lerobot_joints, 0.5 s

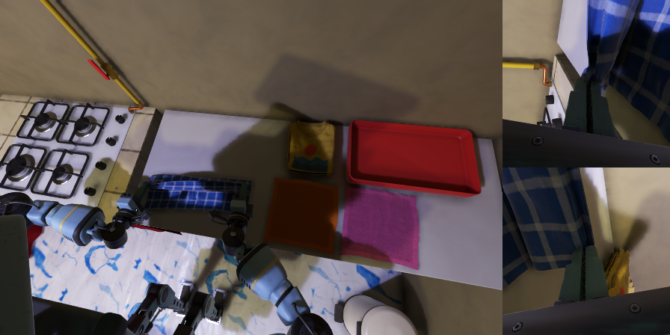R joints 83 68 -80 122 -3 -50 -3, 577 -308 84, 91 6 -41, 41 2 91, 2. L joints 105 26 -109 121 2 -95 18, 535 87 76, 91 4 -41, -41 -1 -91, 3. Torso joints 383. Base. Camera 370 -456 898, 33 15 -93, 16 -98 -11
{"right_j1.pos": 82.9, "right_j2.pos": 67.8, "right_j3.pos": -79.9, "right_j4.pos": 121.6, "right_j5.pos": -2.9, "right_j6.pos": -50.0, "right_j7.pos": -3.2, "right_grip.pos": 2, "left_j1.pos": 104.8, "left_j2.pos": 26.2, "left_j3.pos": -108.9, "left_j4.pos": 120.8, "left_j5.pos": 2.3, "left_j6.pos": -95.1, "left_j7.pos": 17.9, "left_grip.pos": 2, "t1.pos": 382.8, "forward.pos": 0.0, "left.pos": 0.0, "turn_left.pos": 0.0}

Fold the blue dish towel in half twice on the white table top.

{"right_j1.pos": 88.4, "right_j2.pos": 66.4, "right_j3.pos": -78.3, "right_j4.pos": 119.3, "right_j5.pos": 6.1, "right_j6.pos": -49.7, "right_j7.pos": -9.6, "right_grip.pos": 3, "left_j1.pos": 106.9, "left_j2.pos": 26.9, "left_j3.pos": -106.4, "left_j4.pos": 120.0, "left_j5.pos": 5.2, "left_j6.pos": -93.3, "left_j7.pos": 15.6, "left_grip.pos": 3, "t1.pos": 382.8, "forward.pos": 0.1, "left.pos": -0.1, "turn_left.pos": 0.0}
